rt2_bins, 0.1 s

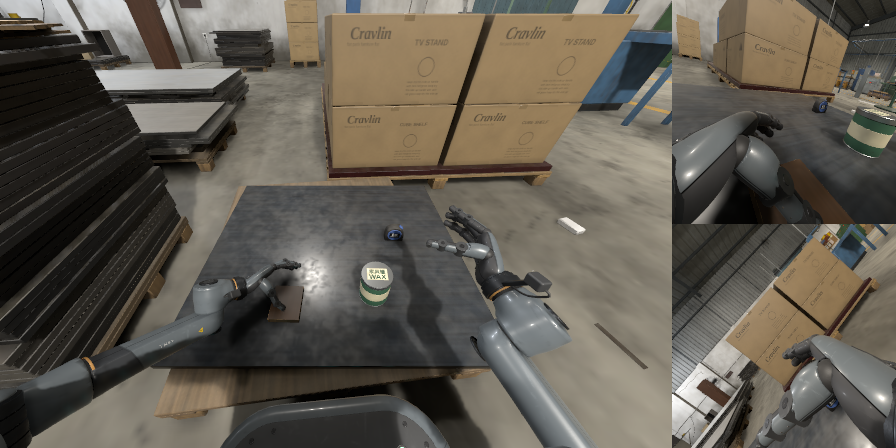R 481 -275 437, 70 72 3, 72 -70 5, 96, tips 17 -13 122, 29 106 124, 6 107 125, -18 107 121. L 540 105 160, -13 -78 -61, -94 29 -17, 96, tips 26 23 116, 30 -115 118, 6 -117 119, -19 -117 116. Camera 141 -7 778, 74 -6 -67, -8 -100 0

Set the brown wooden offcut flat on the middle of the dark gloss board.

0 128 128 128 128 128 128 0 128 128 128 128 128 128 128 128 128 128 128 128 128 128 129 128 128 128 0 127 128 128 128 128 128 128 128 128 128 128 128
